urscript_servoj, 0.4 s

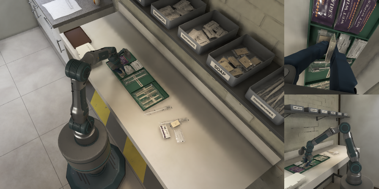R joints -35 11 113 -17 41 136, 486 257 29, 35 0 -94, 94 1 35, 9. Torso joints 18. Base. Camera -61 -843 1422, 32 49 -81, 84 -55 0
servoj([-0.6055, 0.1845, 1.9675, -0.3006, 0.7141, 2.3708])
rq_move(229)
set_torso([0.018])
set_base([0.000, 0.000, 0.0000])

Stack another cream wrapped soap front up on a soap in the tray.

servoj([-0.6017, 0.1825, 1.9714, -0.2998, 0.7117, 2.3668])
rq_move(254)
set_base([0.000, 0.000, -0.0001])
